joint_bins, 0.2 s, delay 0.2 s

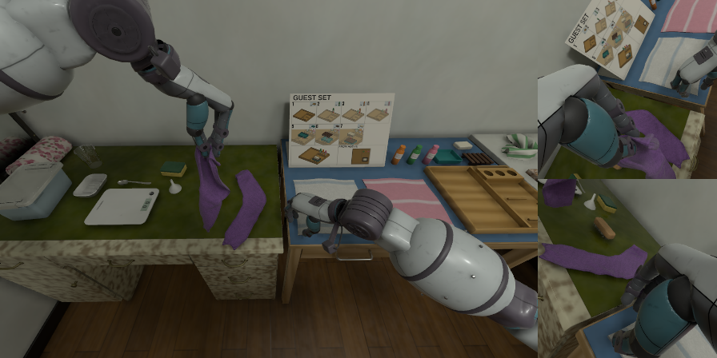R joints 48 49 -42 130 36 -61 22, 576 -95 822, 12 10 -99, 78 61 15, 40, tips 21 28 153, 30 88 154, 6 88 155. L joints 124 56 -83 126 87 -76 32, 586 125 1110, -14 12 -98, -75 63 19, 0, tips 19 -47 153, 30 -62 155, 5 -63 155. Torso joints 440. Base. Head 0 46. Camera 216 0 1396, 70 0 -72, 0 -100 0

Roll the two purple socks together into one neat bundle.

128 128 128 128 128 128 128 86 128 128 128 128 128 128 128 128 128 130 120 126 129 126 128 137 0 128 128 128 128 128 128 128 128 128 128 128 128 128 128 128
